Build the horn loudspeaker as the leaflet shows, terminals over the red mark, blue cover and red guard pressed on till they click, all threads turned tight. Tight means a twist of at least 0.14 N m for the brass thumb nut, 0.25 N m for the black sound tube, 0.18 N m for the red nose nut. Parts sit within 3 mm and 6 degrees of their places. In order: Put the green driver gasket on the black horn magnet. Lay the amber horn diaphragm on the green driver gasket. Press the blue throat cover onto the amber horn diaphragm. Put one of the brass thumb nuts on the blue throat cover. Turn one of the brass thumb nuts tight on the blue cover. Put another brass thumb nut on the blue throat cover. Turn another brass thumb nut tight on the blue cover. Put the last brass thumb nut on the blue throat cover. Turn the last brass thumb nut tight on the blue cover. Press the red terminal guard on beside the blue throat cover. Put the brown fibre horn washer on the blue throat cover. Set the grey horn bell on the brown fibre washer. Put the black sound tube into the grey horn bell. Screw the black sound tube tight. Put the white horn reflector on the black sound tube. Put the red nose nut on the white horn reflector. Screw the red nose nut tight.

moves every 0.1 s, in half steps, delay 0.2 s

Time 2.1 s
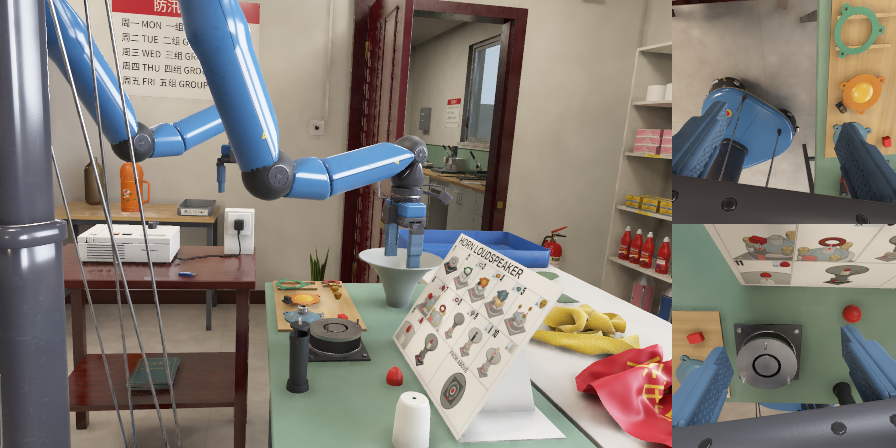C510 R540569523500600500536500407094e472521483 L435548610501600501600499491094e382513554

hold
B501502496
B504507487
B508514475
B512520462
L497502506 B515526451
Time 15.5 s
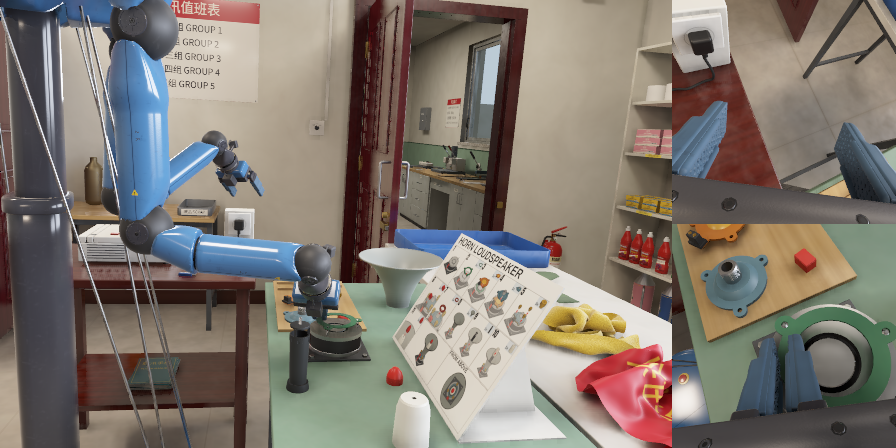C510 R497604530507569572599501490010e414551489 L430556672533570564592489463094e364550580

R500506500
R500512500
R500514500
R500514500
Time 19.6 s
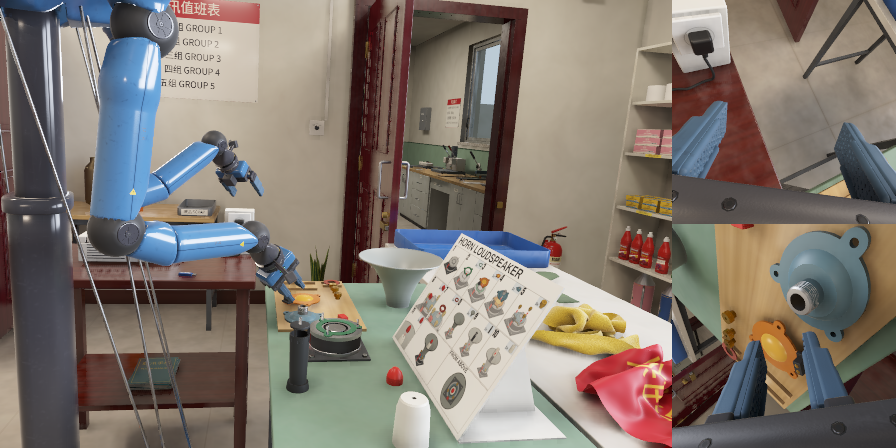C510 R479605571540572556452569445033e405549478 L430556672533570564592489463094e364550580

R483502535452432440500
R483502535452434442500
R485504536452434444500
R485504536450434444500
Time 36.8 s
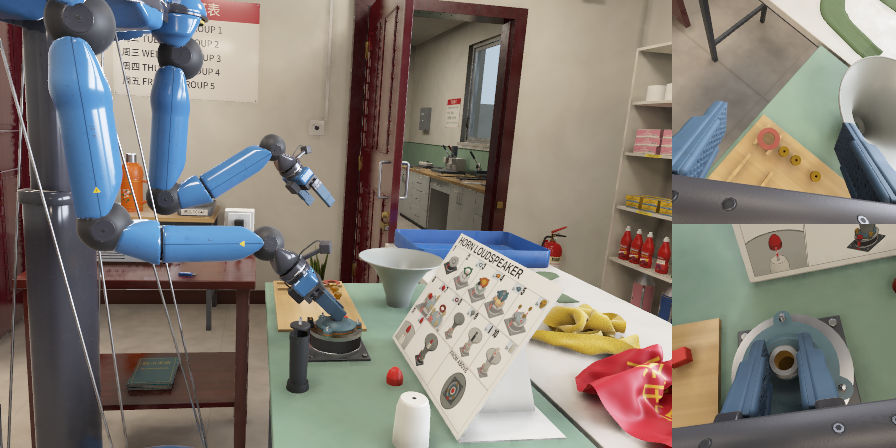C510 R509602527571569513517501401026e393550490 L492556637561570539562489422094e389550591

R498496500 L500502498496496499460
R492476498 L506518491475474493460
R483456493500502500500 L511534484454452485460
R475450473500508502500 L512542478444438483460
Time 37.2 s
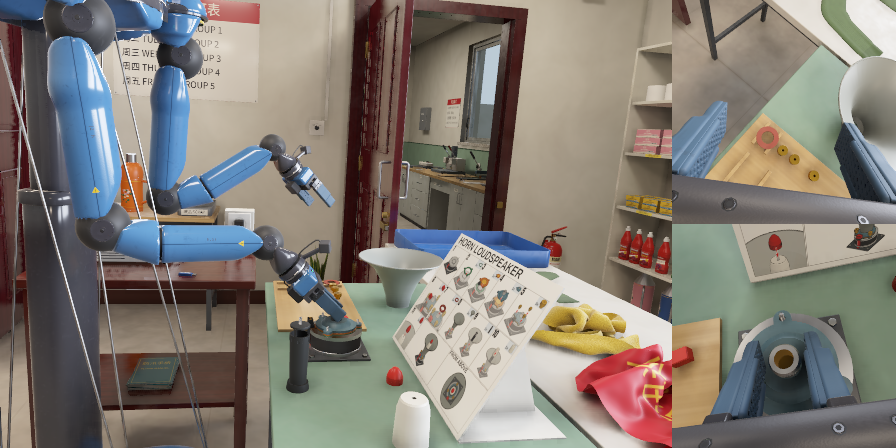C510 R508601526571569513517502401035e393550490 L492556637560570538565486425092e389550591

R471450448501514504500 L513546474440430482464
R470456423501522504500 L513546474440426482500
R469462406503528505500 L513546474442424485500
R468464400503530505500 L513546474445422487500
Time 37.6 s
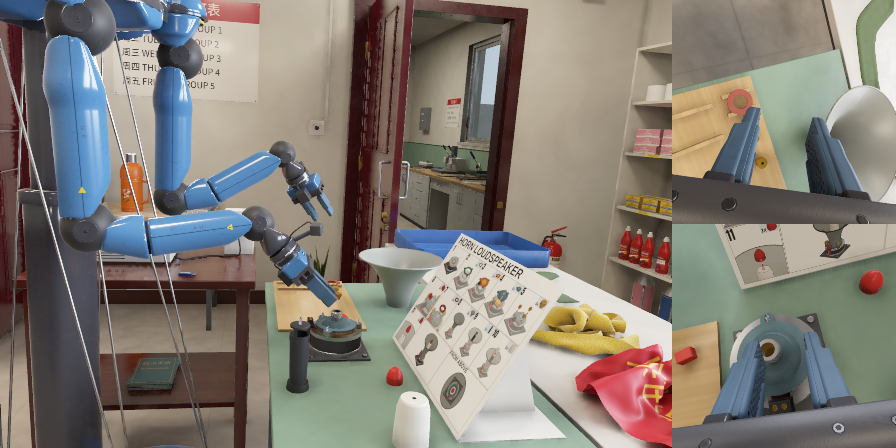C510 R502589516571571506506503400035e385551486 L495567631550580533586452485034e394551593

R468464400501530504500 L515544474447422488500
R469464398501530504500 L513546476451420491500
R467464398502532502500 L513546476452416493500
R467464398502532500500 L513544476454414493500
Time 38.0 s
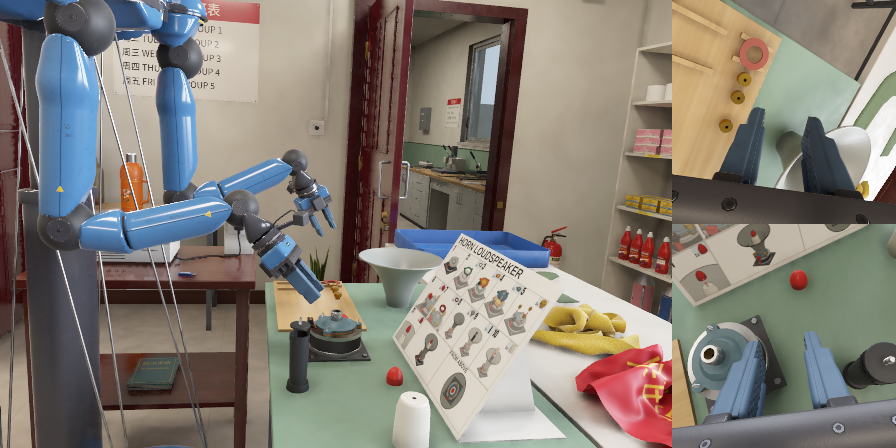C510 R494581494568573493484505401035e376550485 L498578626539588526570453554034e401551595

R469464398500532500500 L513544476458414494500
R469464398500532500500 L513544474462414497500
R467464398500532500500 L513544474464412499500
R467464398500532500500 L513544476465410499500
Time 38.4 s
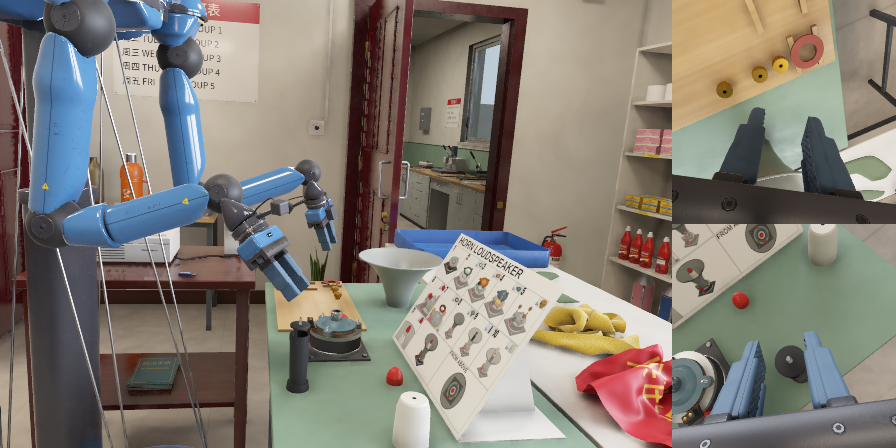C510 R488574475565573480464506407035e372549487 L501586621530594520525473593034e406550596

R467464398500530498500 L513544474469410502500
R467462398499530496500 L513544474471408505500
R467462398499532496500 L513542474475408505500
R469462398499532496500 L513542476478408508500
